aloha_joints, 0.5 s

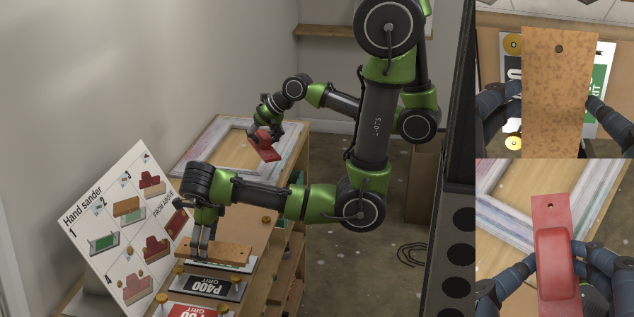R joints 9 -19 124 10 -59 126, 448 -310 1023, 25 -40 -88, -84 -54 1, 26, tips 0 -21 144, 12 21 146, -12 22 146. L joints 5 -2 101 41 -96 89, 467 183 954, 9 0 -100, 1 -100 0, 65, tips 0 41 145, 12 -42 147, -12 -41 146. Torso joints 794. Base. Camera 36 1272 1781, 27 -85 -45, -96 -29 -3
[0.090, -0.040, 1.771, 0.709, -1.676, 1.558, 0.52, 0.000, 0.041, 0.145, 0.012, -0.042, 0.147, -0.012, -0.041, 0.146, 0.152, -0.333, 2.165, 0.183, -1.026, 2.203, 0.20, 0.000, -0.021, 0.144, 0.012, 0.021, 0.146, -0.012, 0.022, 0.146, 0.794, 0.000, 0.000, 0.000]

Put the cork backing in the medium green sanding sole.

[-0.054, -0.041, 1.756, 0.691, -1.574, 1.648, 0.40, 0.000, 0.030, 0.144, 0.012, -0.031, 0.146, -0.012, -0.031, 0.146, 0.152, -0.333, 2.166, 0.182, -1.027, 2.204, 0.09, 0.000, 0.001, 0.135, 0.012, 0.000, 0.137, -0.012, 0.000, 0.137, 0.794, 0.000, 0.000, 0.000]
